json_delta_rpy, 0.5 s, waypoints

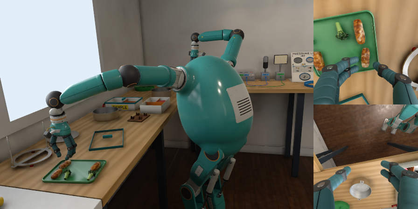R 398 -388 244, 8 3 -100, -34 94 0, 70, tips 0 -44 146, 12 43 147, -12 43 147. L 154 800 58, 3 2 -100, 91 42 3, 32, tips 0 25 145, 12 -24 147, -12 -24 146. Base. Camera -839 1177 507, 71 -66 -26, -69 -72 -7

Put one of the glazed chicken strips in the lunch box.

{"right": {"position": {"x": 0.4, "y": 0.2, "z": 0.0}, "thumb": {"thumb_x": 0.0, "thumb_y": 0.2, "thumb_z": 0.0}, "index": {"index_x": 0.0, "index_y": 0.4, "index_z": 0.0}, "middle": {"middle_x": 0.0, "middle_y": 0.4, "middle_z": 0.0}}, "left": {"position": {"x": 1.1, "y": 1.6, "z": -38.5}, "rotation": {"roll": -0.9, "pitch": 1.8, "yaw": 0.5}, "grip": 0.26, "thumb": {"thumb_x": 0.0, "thumb_y": -0.3, "thumb_z": -0.1}, "index": {"index_x": 0.0, "index_y": 0.4, "index_z": -0.4}, "middle": {"middle_x": 0.0, "middle_y": -1.0, "middle_z": 0.4}}, "base": {"forward": 0.1, "left": 0.1, "turn_left": 0.0}}
